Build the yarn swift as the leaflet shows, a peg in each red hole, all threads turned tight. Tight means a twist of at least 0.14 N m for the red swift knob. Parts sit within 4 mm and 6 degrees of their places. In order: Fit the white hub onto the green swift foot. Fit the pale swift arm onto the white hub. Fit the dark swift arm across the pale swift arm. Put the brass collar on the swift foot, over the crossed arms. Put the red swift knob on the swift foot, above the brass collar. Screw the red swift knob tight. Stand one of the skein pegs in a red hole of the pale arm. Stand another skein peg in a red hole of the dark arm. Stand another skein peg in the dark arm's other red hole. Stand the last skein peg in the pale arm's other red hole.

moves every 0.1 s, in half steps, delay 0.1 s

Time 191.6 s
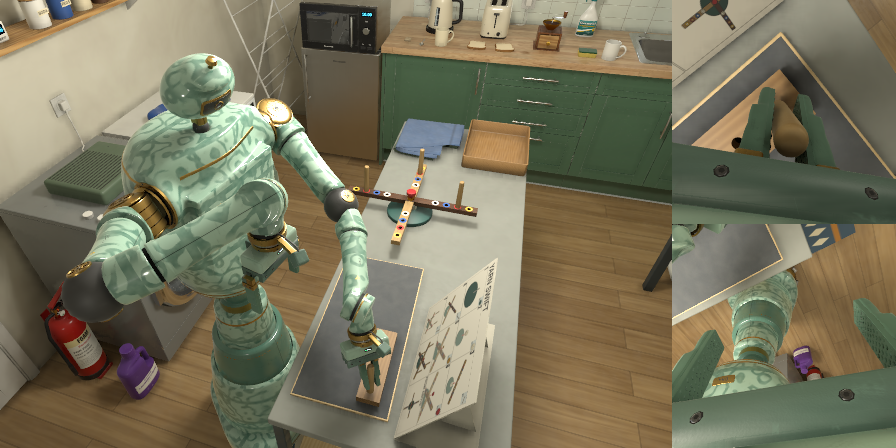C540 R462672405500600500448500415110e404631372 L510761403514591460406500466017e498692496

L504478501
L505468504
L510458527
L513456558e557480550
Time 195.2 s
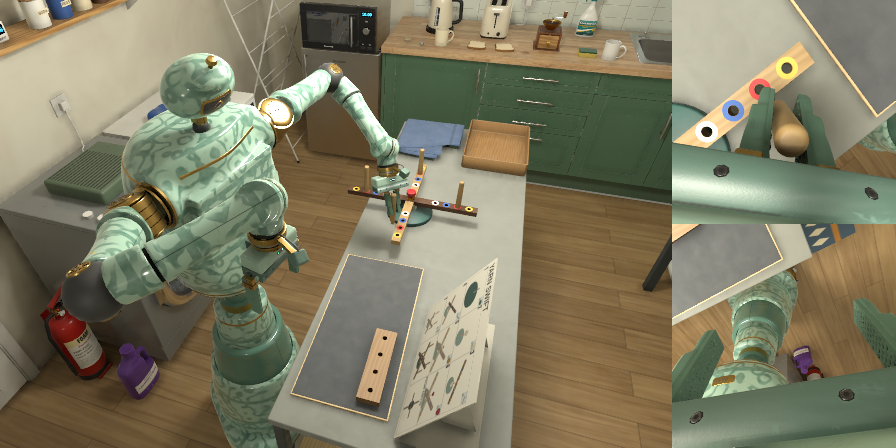C540 R462672405500600500448500415110e404631372 L539744548515591460406501465018e493655614

L529508497500500500509
L529508497
L525510500501500503500
L518510502
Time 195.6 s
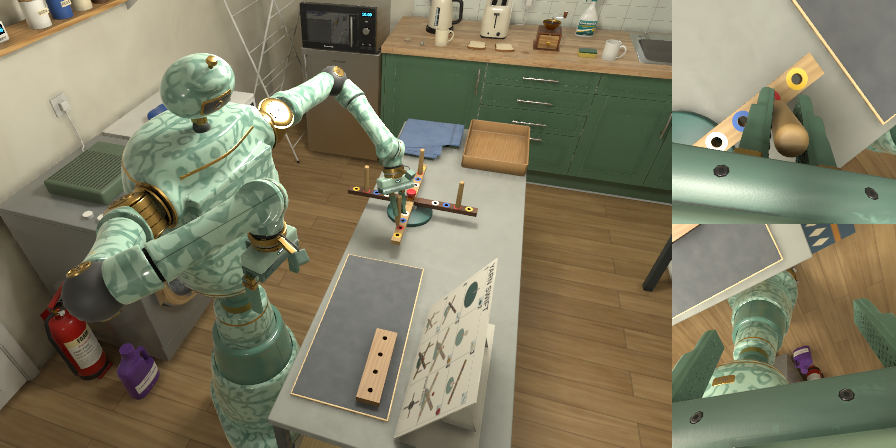C540 R462672405500600500448500415110e404631372 L544745547515591461406500465018e495658613

L514510503
L508512503
L505512504
hold
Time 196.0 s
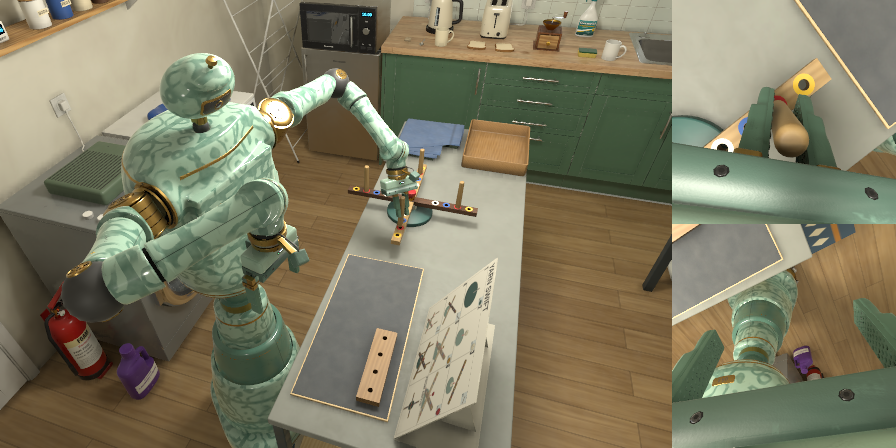C540 R462672405500600500448500415110e404631372 L546746547514591461406500465018e497659611

hold
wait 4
L507504505
hold
hold
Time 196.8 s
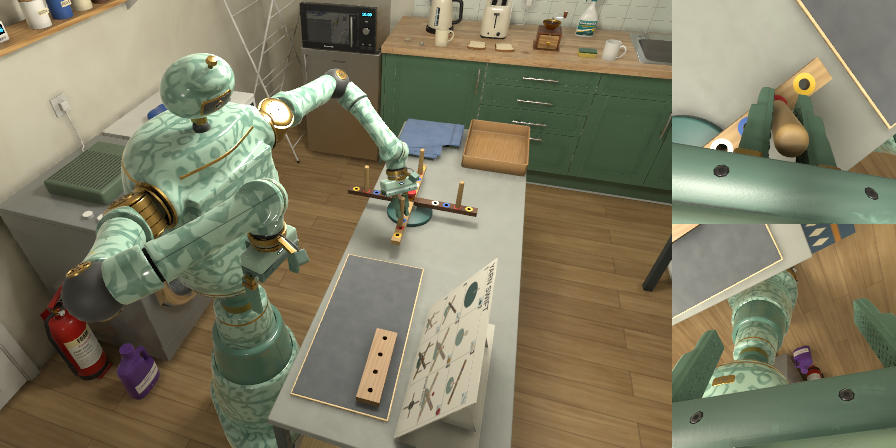C540 R462672405500600500448500415110e404631372 L546747547514591461406500465018e497659611

L505506504
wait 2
L506508502
hold
L505510504
hold
